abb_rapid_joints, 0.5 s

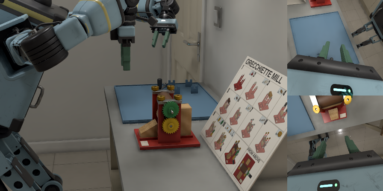R joints 137 76 -84 115 -73 113 43, 384 -397 254, 0 -1 -100, 1 -100 1, 61. L joints 121 27 -86 61 -44 92 -81, 568 107 226, -33 -62 -71, -88 48 -1, 35. Torso joints 422. Base. Camera 279 -1715 543, 12 95 -28, 99 -12 -1
T_ROB_R: MoveAbsJ [136.9,75.8,-83.8,115.4,-72.7,112.5,42.6], vmax, fine, tool0;
T_ROB_R: g_MoveTo 61.0;
T_ROB_L: MoveAbsJ [120.9,27.3,-85.9,60.5,-44.3,92.3,-81.2], vmax, fine, tool0;
T_ROB_L: g_MoveTo 35.0;
Set_torso [421.6];
Set_base [0.0,0.0,0.0];

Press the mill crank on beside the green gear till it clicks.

T_ROB_R: MoveAbsJ [136.9,75.8,-83.8,115.4,-72.7,112.5,42.5], vmax, fine, tool0;
T_ROB_L: MoveAbsJ [117.1,44.5,-90.5,81.1,-54.7,66.4,-58.8], vmax, fine, tool0;
